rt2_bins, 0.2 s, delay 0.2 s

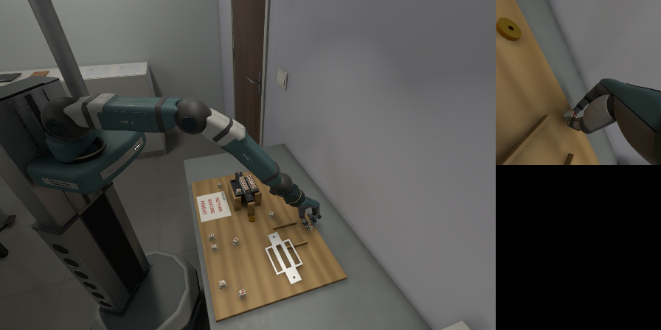R 775 149 41, 22 -29 -93, 79 61 0, 3, tips 15 33 125, 15 60 126, 6 43 74. Base. Camera 667 -475 773, -17 77 -61, 98 22 1

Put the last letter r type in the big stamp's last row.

0 128 128 127 155 147 92 255 128 130 128 128 127 128 128 128 128 128 128 128
